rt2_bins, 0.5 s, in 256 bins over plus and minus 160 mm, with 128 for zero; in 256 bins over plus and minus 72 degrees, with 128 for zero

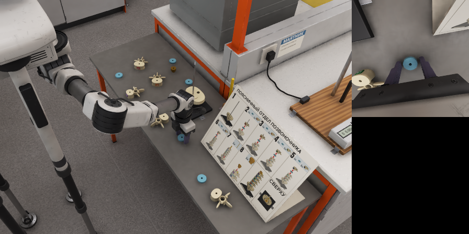R 602 -287 13, 0 0 -100, 1 -100 0, 48. Base. Camera 80 -1032 1171, 36 55 -75, 84 -54 1

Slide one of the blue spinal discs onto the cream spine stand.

0 128 128 129 128 128 128 164 128 128 128
